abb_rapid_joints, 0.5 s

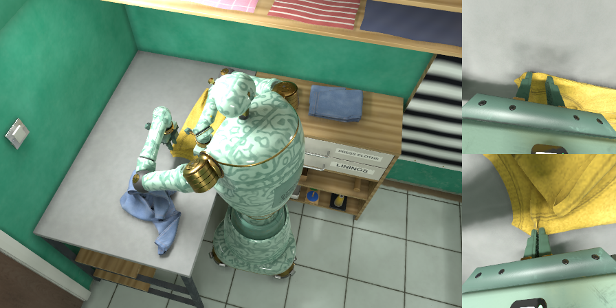R joints 86 2 -101 117 -146 105 63, 300 53 16, 7 3 -100, 35 -93 -1, 3. L joints 61 26 -59 106 114 -139 -40, 451 110 25, -6 -2 -100, 35 -94 0, 28. Torso joints 256. Base. Camera -455 635 1501, 38 -38 -84, -74 -68 -2
T_ROB_R: MoveAbsJ [86.4,1.7,-101.0,116.6,-146.1,105.2,63.2], vmax, fine, tool0;
T_ROB_R: g_MoveTo 2.8;
T_ROB_L: MoveAbsJ [60.8,26.0,-58.5,106.4,114.0,-138.9,-40.2], vmax, fine, tool0;
T_ROB_L: g_MoveTo 28.0;
Set_torso [256.5];
Set_base [0.0,0.0,0.0];

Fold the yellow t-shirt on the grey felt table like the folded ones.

T_ROB_R: MoveAbsJ [86.2,1.7,-101.3,116.2,-146.3,105.0,63.2], vmax, fine, tool0;
T_ROB_R: g_MoveTo 5.1;
T_ROB_L: MoveAbsJ [60.9,25.3,-60.2,108.6,111.2,-138.9,-37.8], vmax, fine, tool0;
T_ROB_L: g_MoveTo 46.0;
Set_base [0.1,0.0,0.0];
